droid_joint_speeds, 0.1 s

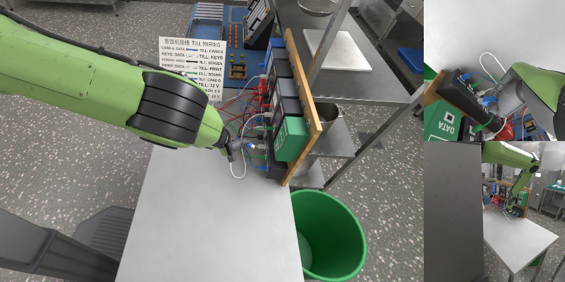R joints -54 80 89 -20 -43, 307 -649 1022, 58 -75 -31, 5 42 -91, 2, tips 16 35 124, 16 60 125, 7 45 63, -10 43 56. Torso joints 931. Base. Camera -160 -592 1628, 60 8 -79, 16 -99 2

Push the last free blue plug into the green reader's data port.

[0.07, -0.11, -0.25, 0.18, -0.62, 1.00, 0.000, 0.000, 0.000, 0.000, 0.000, 0.000, 0.000, 0.000, 0.000, 0.000, 0.000, 0.000, 0.000, 0.000, 0.000, 0.00]
